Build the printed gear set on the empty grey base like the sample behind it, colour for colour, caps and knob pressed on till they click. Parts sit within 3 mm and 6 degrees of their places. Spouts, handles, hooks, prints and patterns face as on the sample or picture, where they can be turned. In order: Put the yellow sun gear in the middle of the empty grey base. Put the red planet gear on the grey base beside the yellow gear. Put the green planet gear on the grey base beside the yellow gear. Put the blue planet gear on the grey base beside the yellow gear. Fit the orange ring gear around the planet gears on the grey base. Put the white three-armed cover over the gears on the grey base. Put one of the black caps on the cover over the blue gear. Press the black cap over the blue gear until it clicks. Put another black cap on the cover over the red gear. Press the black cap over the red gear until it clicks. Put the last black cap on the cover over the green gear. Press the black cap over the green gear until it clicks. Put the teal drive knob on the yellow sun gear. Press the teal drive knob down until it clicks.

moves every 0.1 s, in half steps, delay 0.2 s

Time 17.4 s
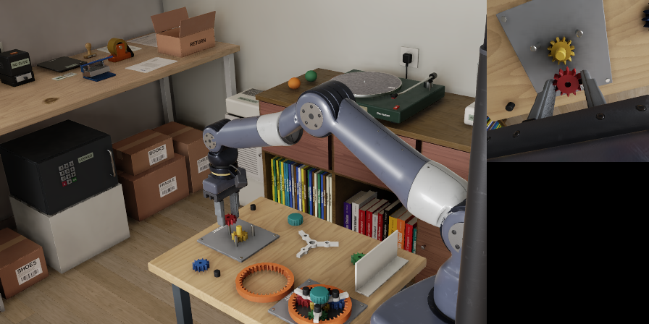C526 R480708600499600500433500425039e539617547

R502510499
R504510499
R502508499
R502508499
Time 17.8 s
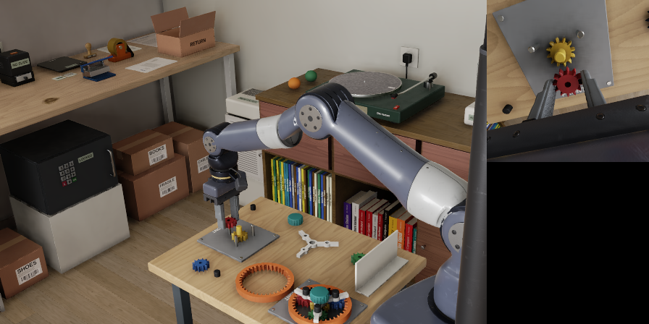C526 R480711600500600500434500425039e538618548

R502508499
R502508499
R502508499
R502510499
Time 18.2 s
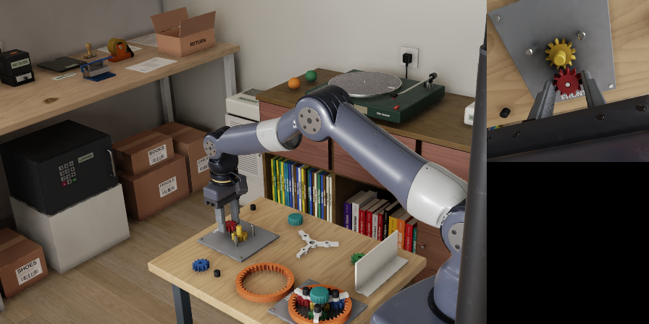C526 R480713600500600500434500425039e538619548

R502508499
R502508499
R502508499
R502506499
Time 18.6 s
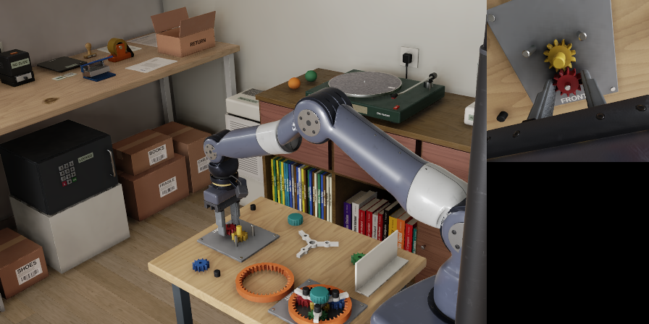C526 R480716600500600500434500425039e537621548

hold
hold
R502498499501500502510
R502498499501500502509
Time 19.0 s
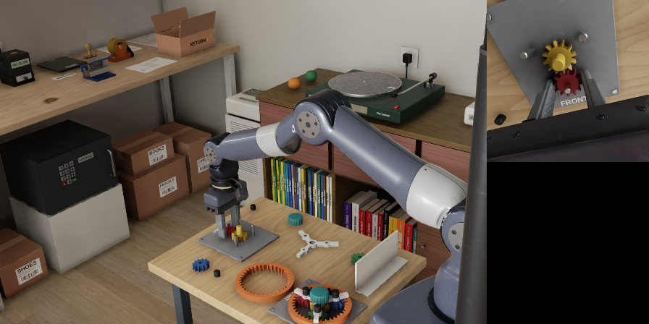C526 R480717600500600500434500425039e537622549

hold
R504498499
R504494499
R504476499
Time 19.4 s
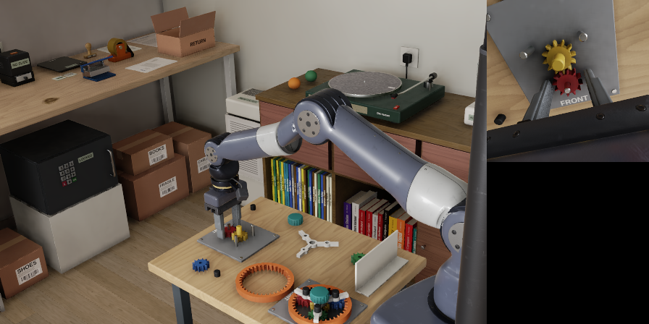C526 R480717600499600501434500425048e537621549

R506456498
R519444493
R537444484500500500511
R566464470
